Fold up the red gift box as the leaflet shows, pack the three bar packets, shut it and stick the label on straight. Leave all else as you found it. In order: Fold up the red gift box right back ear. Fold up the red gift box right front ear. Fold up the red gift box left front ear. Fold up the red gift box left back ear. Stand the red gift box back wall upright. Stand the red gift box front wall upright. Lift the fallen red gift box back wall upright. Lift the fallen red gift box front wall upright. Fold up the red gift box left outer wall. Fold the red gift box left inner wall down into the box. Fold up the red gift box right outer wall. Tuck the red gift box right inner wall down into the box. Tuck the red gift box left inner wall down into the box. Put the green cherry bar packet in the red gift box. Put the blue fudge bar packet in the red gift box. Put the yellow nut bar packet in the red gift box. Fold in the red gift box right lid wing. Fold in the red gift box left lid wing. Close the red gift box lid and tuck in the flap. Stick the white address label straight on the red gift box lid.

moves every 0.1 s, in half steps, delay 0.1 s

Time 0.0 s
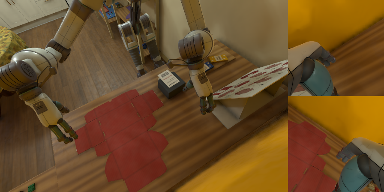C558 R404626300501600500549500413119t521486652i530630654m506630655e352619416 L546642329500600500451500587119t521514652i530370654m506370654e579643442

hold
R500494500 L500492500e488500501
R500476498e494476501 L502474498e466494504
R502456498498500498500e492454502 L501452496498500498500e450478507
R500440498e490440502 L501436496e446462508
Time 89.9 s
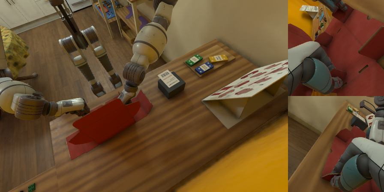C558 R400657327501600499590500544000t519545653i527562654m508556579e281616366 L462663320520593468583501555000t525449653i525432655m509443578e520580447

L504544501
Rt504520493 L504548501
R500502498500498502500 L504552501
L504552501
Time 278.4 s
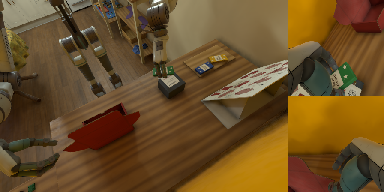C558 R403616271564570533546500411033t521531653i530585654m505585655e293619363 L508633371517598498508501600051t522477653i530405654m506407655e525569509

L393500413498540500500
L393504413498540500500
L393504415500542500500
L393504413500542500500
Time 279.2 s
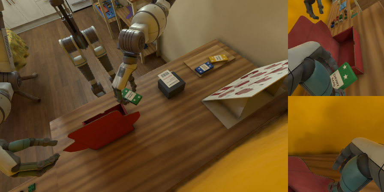C558 R403616271564570533546500411033t521531653i530585654m505585655e293619363 L464634335514598489561500579051t522477653i530405654m506407655e517591464

L393510415500542500500
L400514418500540500500
L411522424500536500500
L443538439498526500500
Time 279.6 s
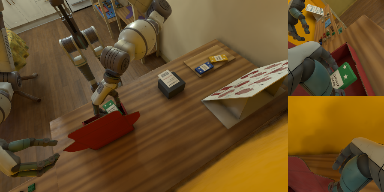C558 R403616271564570533546500411033t521531653i530585654m505585655e293619363 L443636318511598485582500557051t522477653i530405654m506407655e507595439

L472552457498514500500
L496542480e484506485
hold
L504500501498500500500
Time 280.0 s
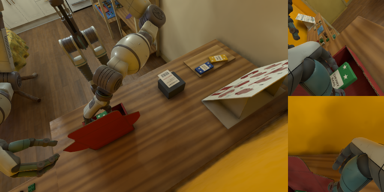C558 R403616271564570534546500411033t521531653i530585654m505585655e293619363 L435645308509598483589500546051t522477653i530405654m506407655e500597428

hold
L500502500
hold
hold
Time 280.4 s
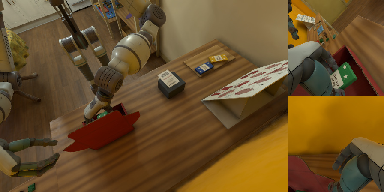C558 R403616271564569534546500411033t521531653i530585654m505585655e293619363 L435645308509598482589500546051t522477653i530405654m506407655e500596429

hold
L500498500
hold
L498498500
hold
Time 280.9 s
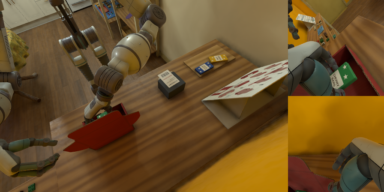C558 R403616271564569533546500411033t521531653i530585654m505585655e293619363 L435645308509598482589500546051t522477653i530405654m506407655e500596429

Lt499489499i500502500m500509498
hold
L500512500
L496536501
